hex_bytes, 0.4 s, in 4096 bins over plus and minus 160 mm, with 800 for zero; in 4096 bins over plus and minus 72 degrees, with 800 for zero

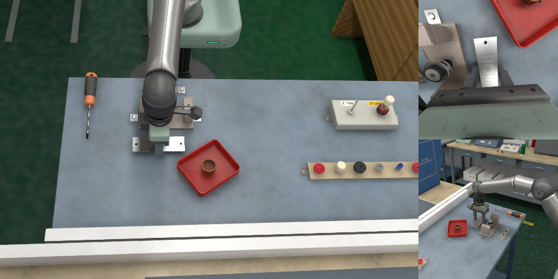R -23 1045 625, 0 100 0, 7 0 -100, 43. Base. Camera 1067, 9 85 52, 99 -10 0

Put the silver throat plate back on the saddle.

84C68A474800800800B25800800800
